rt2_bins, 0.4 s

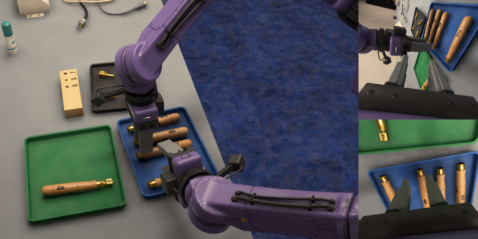R 595 -260 62, 1 2 -100, -11 -99 -2, 34. L 594 -121 140, 0 -94 -34, 0 34 -94, 42. Camera 901 636 976, -30 -68 -67, -91 41 -1

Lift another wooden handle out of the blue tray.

0 128 128 128 128 129 129 163 128 128 128 128 128 128 142
